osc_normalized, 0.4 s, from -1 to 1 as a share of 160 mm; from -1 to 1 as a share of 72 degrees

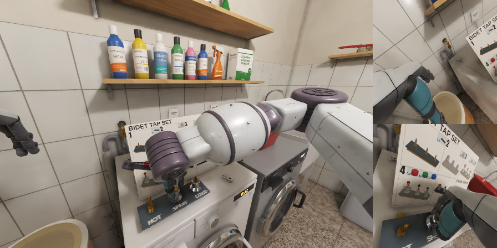R 596 -149 61, -1 -1 -100, 83 -56 0, 26, tips 20 32 153, 31 79 154, 5 79 153. L 643 223 262, 0 0 -100, -100 0 0, 119, tips 22 14 152, 30 -130 154, 6 -130 154. Base. Head -25 18. Camera 260 -39 433, 86 -40 -31, -42 -91 0

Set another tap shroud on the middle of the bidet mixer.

[-0.007, 0.005, -0.001, 0.006, 0.002, 0.500, 0.46, 0.001, -0.026, 0.001, 0.000, 0.023, 0.001, -0.001, 0.022, 0.000, 0.000, 0.000, 0.000, 0.000, 0.000, 0.000, -1.00, 0.000, 0.000, 0.000, 0.000, 0.000, 0.000, 0.000, 0.000, 0.000, 0.000, 0.000, 0.000, 0.000, 0.000]
